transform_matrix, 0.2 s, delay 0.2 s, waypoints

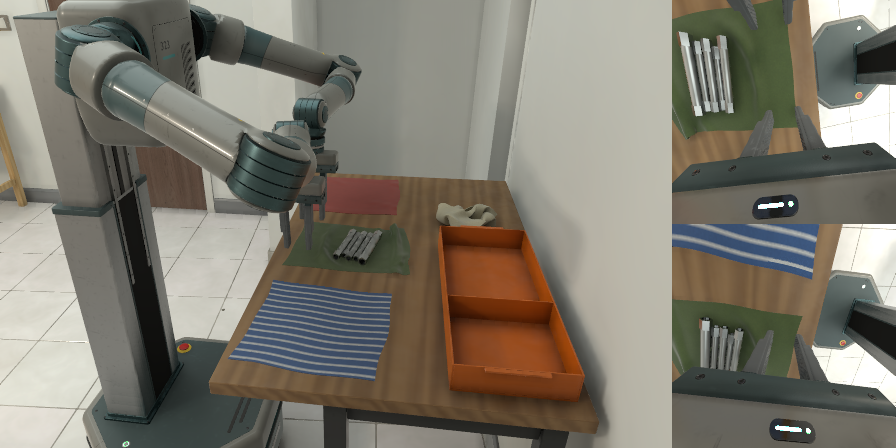R 399 -78 43, 0 8 -100, -100 4 0, 40. L 405 74 43, 1 -8 -100, -100 3 -1, 40. Base. Camera 639 -1117 625, -13 88 -45, 99 14 -1
right matrix: -0.039 -0.999 0.000 0.399 -0.996 0.039 0.081 -0.078 -0.081 0.003 -0.997 0.043; gripper: 0.040
left matrix: -0.029 -1.000 0.005 0.405 -0.996 0.029 -0.084 0.074 0.084 -0.008 -0.996 0.043; gripper: 0.040
base: 0.000 0.000 0.000

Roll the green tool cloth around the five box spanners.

right matrix: -0.038 -0.999 -0.005 0.394 -0.996 0.037 0.080 -0.079 -0.080 0.008 -0.997 0.040
left matrix: -0.029 -1.000 0.001 0.400 -0.996 0.029 -0.084 0.074 0.084 -0.003 -0.996 0.042
